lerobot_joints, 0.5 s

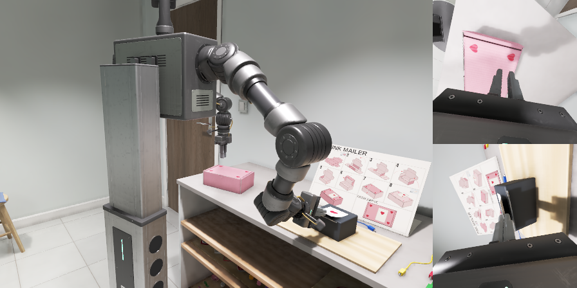R joints -37 55 -44 97 69 -10 -32, 254 -556 107, 88 -34 -34, -31 13 -94, 0. L joints 83 2 -117 73 -62 -1 76, 540 54 151, 2 0 -100, 100 4 2, 13. Torso joints 922. Base. Camera -691 -746 542, 80 55 -22, 57 -82 2
{"right_j1.pos": -37.1, "right_j2.pos": 54.9, "right_j3.pos": -44.0, "right_j4.pos": 96.5, "right_j5.pos": 69.2, "right_j6.pos": -9.9, "right_j7.pos": -32.4, "right_grip.pos": 0, "left_j1.pos": 82.6, "left_j2.pos": 1.6, "left_j3.pos": -116.7, "left_j4.pos": 72.8, "left_j5.pos": -61.7, "left_j6.pos": -0.6, "left_j7.pos": 75.5, "left_grip.pos": 12, "t1.pos": 922.4, "forward.pos": 0.0, "left.pos": 0.0, "turn_left.pos": 0.0}

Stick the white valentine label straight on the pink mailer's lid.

{"right_j1.pos": -44.3, "right_j2.pos": 62.2, "right_j3.pos": -38.1, "right_j4.pos": 111.7, "right_j5.pos": 71.1, "right_j6.pos": -14.9, "right_j7.pos": -38.8, "right_grip.pos": 0, "left_j1.pos": 82.8, "left_j2.pos": 1.8, "left_j3.pos": -116.6, "left_j4.pos": 73.3, "left_j5.pos": -61.8, "left_j6.pos": -0.7, "left_j7.pos": 75.7, "left_grip.pos": 12, "t1.pos": 921.3, "forward.pos": -0.1, "left.pos": 0.0, "turn_left.pos": 0.0}
